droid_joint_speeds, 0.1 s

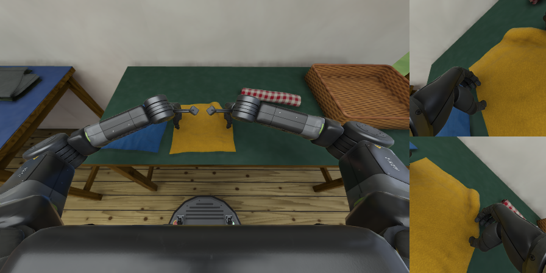R joints 66 37 -77 113 32 -83 73, 488 -106 830, 0 0 -100, 100 1 0, 39, tips 15 20 124, 21 74 125, 4 74 125, -12 75 122, -28 77 109. L joints 58 37 -67 115 29 -87 67, 484 121 831, 0 0 -100, -100 -1 0, 40, tips 15 -19 125, 21 -74 125, 4 -74 125, -13 -75 121, -28 -76 109. Torso joints 258. Base. Head 0 54. Camera 99 0 1332, 52 0 -85, 0 -100 0

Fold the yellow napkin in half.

[-0.09, -0.02, -0.03, -0.07, -0.09, 0.08, 0.00, 0.59, 0.000, 0.000, 0.000, 0.000, 0.000, 0.000, 0.000, 0.000, 0.000, 0.000, 0.000, 0.000, 0.000, 0.000, 0.000, -0.09, 0.00, -0.04, -0.07, -0.10, 0.11, 0.01, 0.58, 0.000, 0.000, 0.000, 0.000, 0.000, 0.000, 0.000, 0.000, 0.000, 0.000, 0.000, 0.000, 0.000, 0.000, 0.000, 0.000, 0.000, 0.000, 0.00, 0.00, 0.00]
